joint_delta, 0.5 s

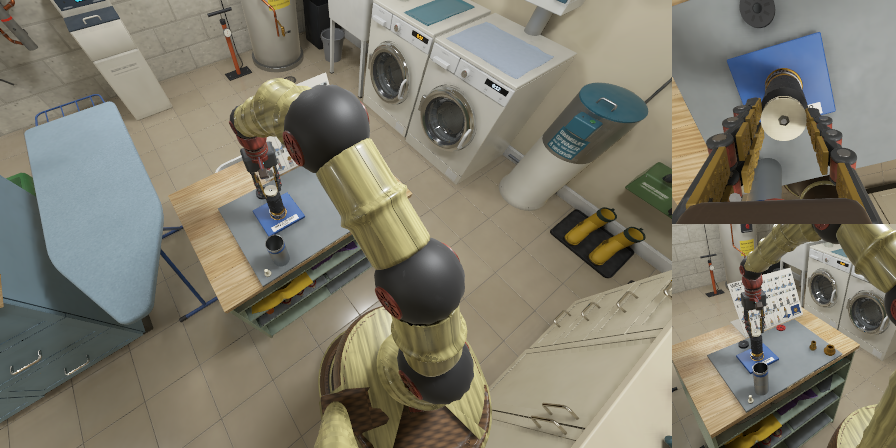R joints -26 30 22 75 0 52 15, 638 296 989, 1 0 -100, 19 -98 0, 43. Torso joints 258. Camera 44 183 1732, 48 -10 -87, -19 -98 0

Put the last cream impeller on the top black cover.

R500510507500500485500514
